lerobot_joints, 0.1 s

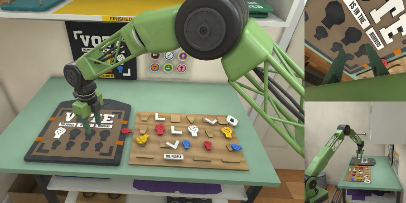R joints -5 50 75 5 59 -4, 997 99 60, -8 6 -99, 10 -99 -7, 50. Torso joints 557. Base. Camera 487 472 648, 42 -67 -61, -84 -54 2
{"j1.pos": -5.0, "j2.pos": 49.7, "j3.pos": 75.5, "j4.pos": 4.7, "j5.pos": 59.0, "j6.pos": -3.6, "grip.pos": 48, "t1.pos": 557.1, "forward.pos": 0.0, "left.pos": 0.0, "turn_left.pos": 0.0}

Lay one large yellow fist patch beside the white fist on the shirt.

{"j1.pos": -3.7, "j2.pos": 47.1, "j3.pos": 81.7, "j4.pos": 5.8, "j5.pos": 57.0, "j6.pos": -21.9, "grip.pos": 48, "t1.pos": 557.0, "forward.pos": 0.1, "left.pos": 0.1, "turn_left.pos": 0.0}
